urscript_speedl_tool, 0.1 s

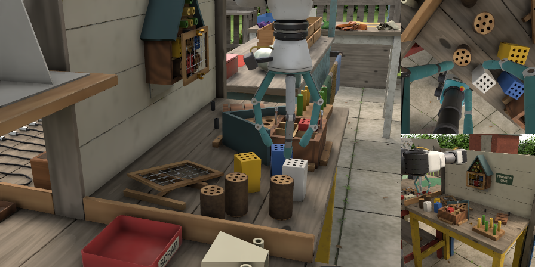R 158 318 819, 1 100 1, 12 -1 99, 61, tips 0 -36 200, 32 18 199, -32 19 199. Base. Camera 1310, -1 34 94, 100 2 0

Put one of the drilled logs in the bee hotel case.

speedl(in_tool([0.004, -0.002, 0.090, 0.00, 0.00, 0.00]), a=5)
rq_move(167)
set_thumb([0.000, 0.000, 0.000])
set_index([0.000, 0.000, 0.000])
set_middle([0.000, 0.000, 0.000])
set_base([0.000, 0.000, 0.00])
